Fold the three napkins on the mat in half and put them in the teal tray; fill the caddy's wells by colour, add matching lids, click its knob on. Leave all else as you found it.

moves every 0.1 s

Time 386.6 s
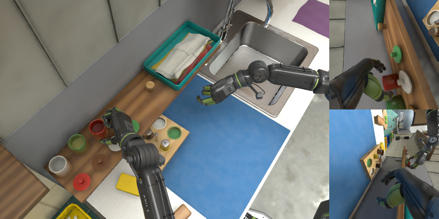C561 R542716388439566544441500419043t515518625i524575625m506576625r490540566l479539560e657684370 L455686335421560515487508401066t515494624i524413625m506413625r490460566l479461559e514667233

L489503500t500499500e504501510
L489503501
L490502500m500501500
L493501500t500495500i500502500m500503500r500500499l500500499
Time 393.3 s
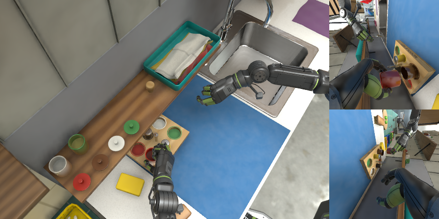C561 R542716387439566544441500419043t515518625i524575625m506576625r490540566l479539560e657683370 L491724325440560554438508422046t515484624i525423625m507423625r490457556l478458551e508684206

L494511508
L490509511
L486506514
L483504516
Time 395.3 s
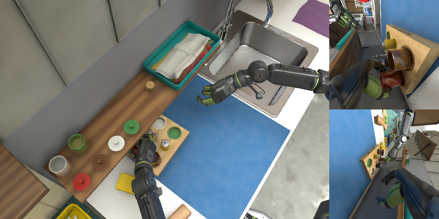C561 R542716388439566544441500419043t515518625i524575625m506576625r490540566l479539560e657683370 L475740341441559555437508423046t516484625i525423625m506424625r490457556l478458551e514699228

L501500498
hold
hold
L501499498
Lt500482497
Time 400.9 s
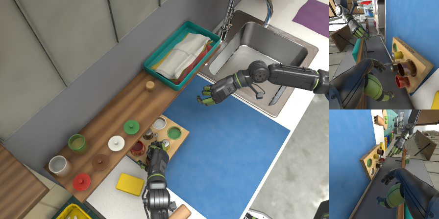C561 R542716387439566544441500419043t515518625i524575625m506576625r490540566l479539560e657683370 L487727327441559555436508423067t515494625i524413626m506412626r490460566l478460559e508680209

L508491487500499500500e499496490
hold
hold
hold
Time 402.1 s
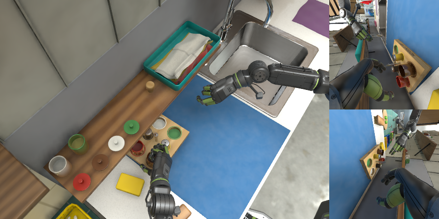C561 R542716387439566544441500419043t515518625i524575625m506576625r490540566l479539560e657683370 L489725324441559555437508423067t515494625i524413626m506412626r490460566l478460559e508679206

L501488494500498500500
L502476489500495500500
L501469488500492500500
L500467489500490500500
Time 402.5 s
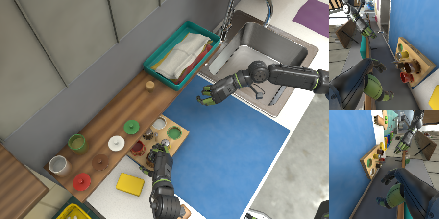C561 R542716387439566544441500419043t515518625i524575625m506576625r490540566l479539560e657683370 L489715320436560549444508417067t515494625i524413626m506412626r490460566l478460559e508678202

L498467490500490500500
L496468491500490501500
L495470492500491501500
L494470493500492501500
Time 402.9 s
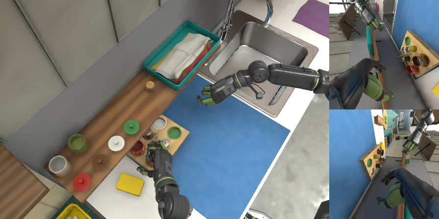C561 R542716387439566544441500419043t515518625i524575625m506576625r490540566l479539560e657683370 L487702316429559539456508410067t515494625i524413626m506412626r490460566l478460559e508675200

L491471493500493501500
L490471494500494502500
L488473495500494502500
L487476495500493502500
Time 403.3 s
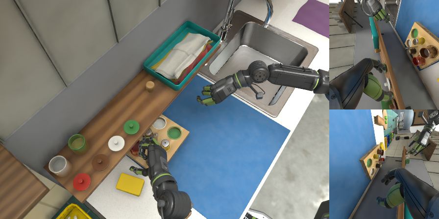C561 R542716387439566544441500419043t515518625i524575625m506576625r490540566l479539560e657683370 L481690314425557532465507406067t515494625i524413626m506412626r490460566l478460559e508669201

L487480496500493502500
L486485497500494501500e502489505
L484489499500493500500e501493509
L481491501500492500500e500498513
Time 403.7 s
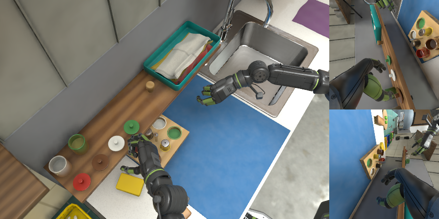C561 R542716387439566544441500419043t515518625i524575625m506576625r490540566l479539560e657684370 L474684313421557523476506403067t515494625i524413626m506412626r490460566l478460559e509666203

L478493504500492501500e501496514
L476495506501492501500
L476496506501494500500
L476497506500496500500
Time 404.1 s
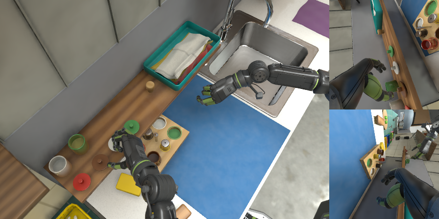C561 R542716388439566544441500419043t515518625i524575625m506576625r490540566l479539560e657683370 L463682316419556515486506401067t515494625i524413626m506412626r490460566l478460559e509664209

L477499506
L477500506
L477501507
L479502507
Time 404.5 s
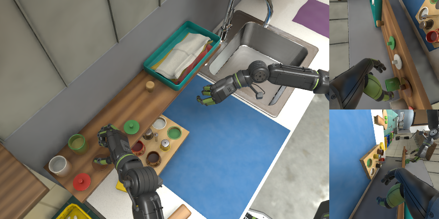C561 R542716387439566544441500419043t515518625i524575625m506576625r490540566l479539560e657683370 L452683319419556514487506401067t515494625i524413626m506412626r490460566l478460559e510665216

L484502505
L490501502
L496499500
hold
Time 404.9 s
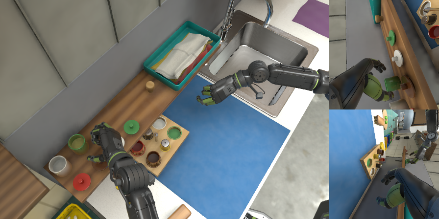C561 R542716388439566544441500419043t515518625i524575625m506576625r490540566l479539560e657683370 L448684321419556514487506401067t515494625i524413626m506412626r490460566l478460559e510666220

hold
L500499498
hold
hold
L498500499
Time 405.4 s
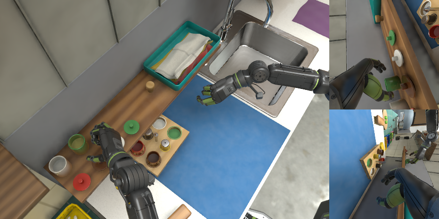C561 R542716387439566544441500419043t515518625i524575625m506576625r490540566l479539560e657683370 L448684321418556514487506401067t515494625i524413626m506412626r490460566l478460559e510666220

L495501500
L493501500t500495500i500502500m500503499r500500499
L492502500t500501500i499500500m501500500r499500500
L490502500t500494500i500503500m500503500r500500499
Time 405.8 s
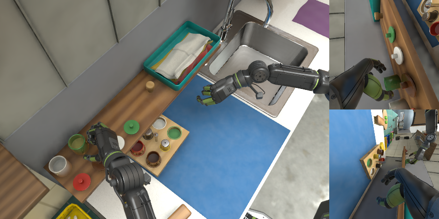C561 R542716387439566544441500419043t515518625i524575625m506576625r490540566l479539560e657683370 L445685321419556514487506401064t515492625i524413625m506414625r490460566l478460559e511667223

L489503500t500501500i500499500m500499500r500500501
L489503501i500499500
L489502501i500499500
L489501501
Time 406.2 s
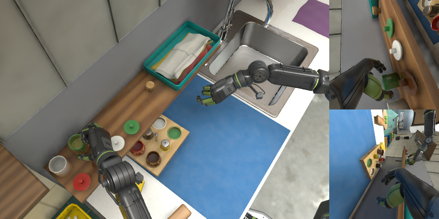C561 R542716387439566544441500419043t515518625i524575625m506576625r490540566l479539560e657683370 L439687323419556514487506401065t515493625i523413626m506413625r490460566l478460559e512669227

L491502500m500501500
L493502499
L495501499
L497500499
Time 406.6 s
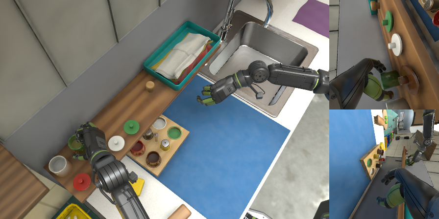C561 R542716388439566544441500419043t515518625i524575625m506576625r490540566l479539560e657683370 L435688323419556514487506401065t515493625i524413626m506414625r490460566l478460559e513670231

hold
L502499498
hold
hold
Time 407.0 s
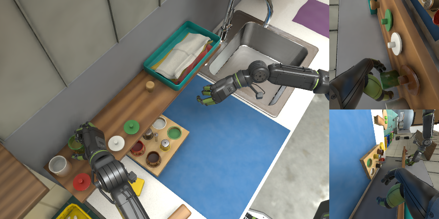C561 R542716387439566544441500419043t515518625i524575625m506576625r490540566l479539560e657683370 L435688323418556514487506401065t515493625i524413626m506414625r490460566l478460559e513670232

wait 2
Lm500501500
Lt500494500i500503500m500504500r500500498l501500499
Lt500500499i500501500m500501500r500500499l501501500
Lt500493500i500504500m500504500r500500499l501500499
Lt500501500i501500500m500501500r500500501l500500501
Lt500493500i500503500m500504500r500499500l500500499
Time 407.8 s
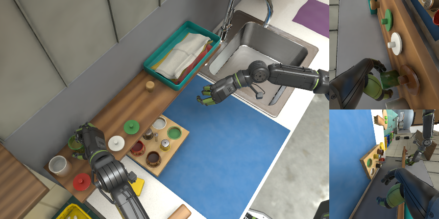C561 R542716387439566544441500419043t515518625i524575625m506576625r490540566l479539560e657683370 L435688323418556514487506401057t515488625i524416626m506418625r490460565l479461559e513670232

Lt500496500i500505500m500505500r500500501l500500501
Lm500505500
Lt500501500i500505500m500505500
Li500505500m501500500
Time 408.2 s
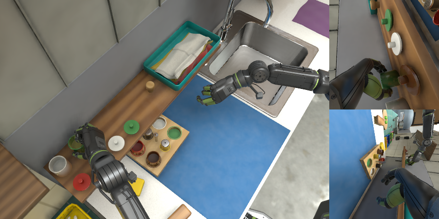C561 R542716387439566544441500419043t515518625i524575625m506576625r490540566l479539560e657683370 L435688323418556514487506401050t515486625i524421626m506422625r490460566l479461560e513670232

Li500505500m500499500
Li500501500m500501500
Lt500492499i500503499m500505499r500500499l500500499
Lt501485498i499506499m500508498r500500497l500500497
Lt501481497i499508499m500508498
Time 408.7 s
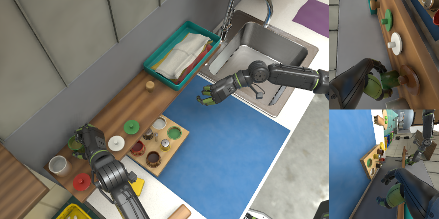C561 R542716387439566544441500419043t515518625i524575625m506576625r490540566l479539560e657683370 L435688323418556514487506401047t515486624i524424625m507423625r490460565l479461558e513670232

Lr500500497l501499497
Lt501482497i499510498m499510498r500500497
Lr500500497l501499498
Lr500500497l500500498
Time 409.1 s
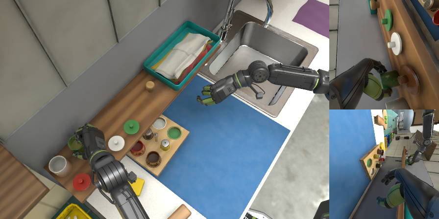C561 R542716387439566544441500419043t515518625i524575625m506576625r490540566l479539560e657683370 L435688323418556514487506401046t515485624i524424625m506424625r490460562l479460556e513670232

hold
Li499509499m500509498r500499497l500500498
hold
hold
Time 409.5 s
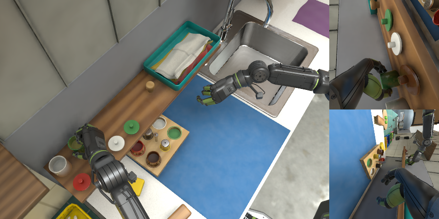C561 R542716387439566544441500419043t515518625i524575625m506576625r490540566l479539560e657683370 L435688323418556514487506401046t515485624i524424625m506424625r490460559l479460553e513670232

L502496498r500499498l500499498
L502493498
L502490497
L503489496r499498499
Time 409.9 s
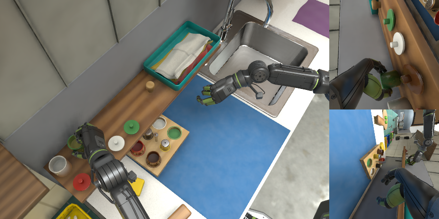C561 R542716388439566544441500419043t515518625i524575625m506576625r490540566l479539560e657683370 L435686323418556514487506401046t515485624i524424625m506424625r490459556l478459551e513669232

L504488496
L506487496
L508486496e501491497
L509487495
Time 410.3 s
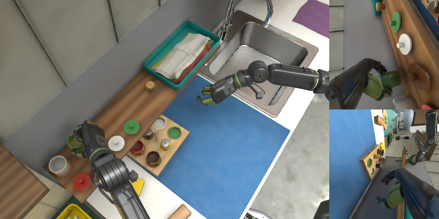C561 R542716387439566544441500419043t515518625i524575625m506576625r490540566l479539560e657683370 L437681323418556514487506401046t515485624i524424625m506424625r490457556l478459551e513666230

L510489495
L512492495
L515496494
L517498493
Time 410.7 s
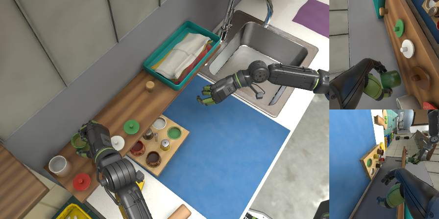C561 R542716388439566544441500419043t515518625i524575625m506576625r490540566l479539560e657683370 L442678321418556514487506401046t515485624i524424625m506424625r490457556l478459551e512664225

L520498493
L523498492
L526499492
L527499493
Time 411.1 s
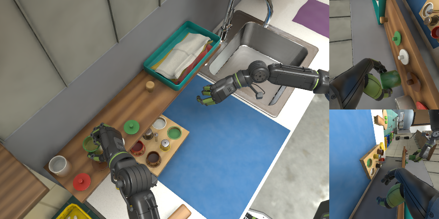C561 R542716387439566544441500419043t515518625i524575625m506576625r490540566l479539560e657683370 L450677319418556514487506401046t515485624i524424625m506424625r490457556l478459551e510663217

L527499494e499496490
L527499495e500495491
L527500495e500497493
L528501496e500499494
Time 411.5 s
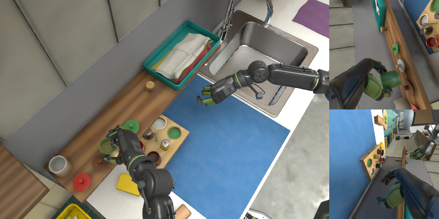C561 R542716387439566544441500419043t515518625i524575625m506576625r490540566l479539560e657684370 L463678317418556515486506401046t515485624i524425625m506424625r490457556l478459551e510661212

L528502496500501500500e500498494
L529503497500502500500e500499495
L530505498500502500500e499503498
L529506500500502499500e499504501
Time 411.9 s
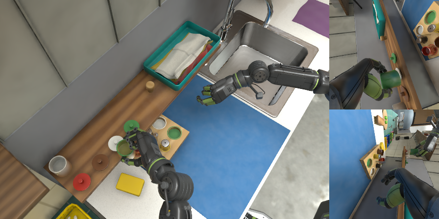C561 R542716387439566544441500419043t515518625i524575625m506576625r490540566l479539560e657683370 L476679316419556517484506401046t515485624i524425625m506424625r490457556l478459551e510661209

L526507503500502499500e500501505
L523507506500502500500
L521508509
L520510511500502500500
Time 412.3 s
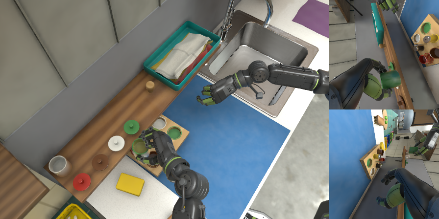C561 R542716387439566544441500419043t515518625i524575625m506576625r490540566l479539560e657683370 L486683319419556519482507402046t515485624i524425625m506424625r490457556l478459551e510662211

L519512512
L519515513500502500500
L520517514t500482497
L519519514500502500500
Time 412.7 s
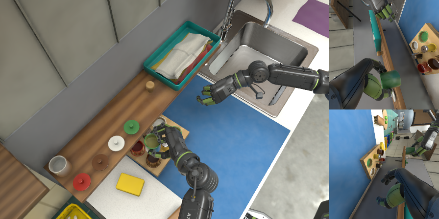C561 R542716387439566544441500419043t515518625i524575625m506576625r490540566l479539560e657683370 L494689325420556521479506402046t515485624i524425625m506424625r490457556l478459551e510665218

L518520515
L518521516500501500500
L517520516e504509520
L516520515e505509521
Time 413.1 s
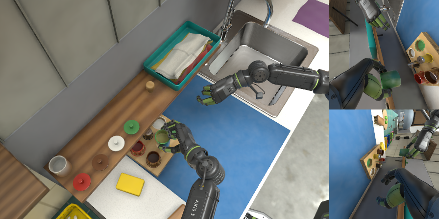C561 R542716388439566544441500419043t515518625i524575625m506576625r490540566l479539560e657683370 L502699333420556522477506403046t515485624i524425625m506424625r490457556l478459551e511669227

L515519516e506511522
L515520518
L514521520
L514522521
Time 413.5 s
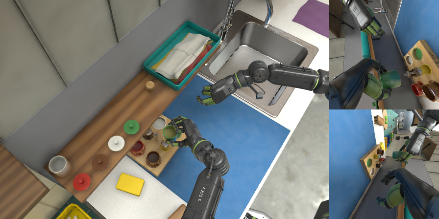C561 R542716388439566544441500419043t515518625i524575625m506576625r490540566l479539560e657683370 L509709342420556522477506403046t515485624i524425625m506424625r490457556l478459551e515675237

L513522521
L511521519501501501500
L508520517
L506520514
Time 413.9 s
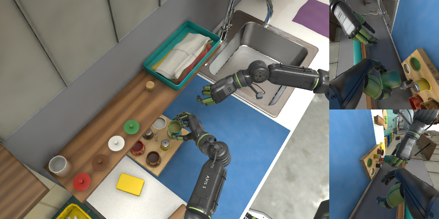C561 R542716388439566544441500419043t515518625i524575625m506576625r490540566l479539560e657683370 L514720352420556523477506403046t515485624i524425625m506424625r490457556l478459551e519682246

L504520512e510512514
L502519511e510509514
L500519510500500500500
L499518508
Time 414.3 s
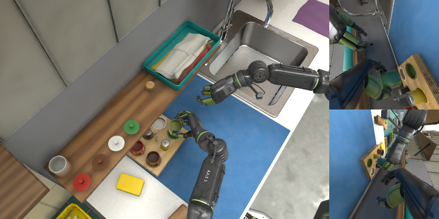C561 R542716388439566544441500419043t515518625i524575625m506576625r490540566l479539560e657683370 L514729357420556522477506403046t515485624i524425625m506424625r490457556l478459551e523687252

L499515506
L499513504
L500511502
L501510500
